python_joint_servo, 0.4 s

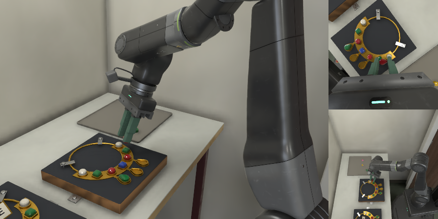R joints 27 25 88 22 63 -86, 479 -196 877, 23 26 -94, 77 -64 1, 24. Torso joints 307. Base. Camera 150 451 1286, 30 -86 -42, -94 -35 5
arm.servo_j([0.465, 0.444, 1.530, 0.378, 1.104, -1.508])
arm.gripper.move(0.024)
torso.move(0.307)
base.move(0.000, 0.000, 0.000)

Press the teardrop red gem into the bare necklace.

arm.servo_j([0.366, 0.354, 1.690, 0.369, 1.187, -1.909])
arm.gripper.move(0.000)
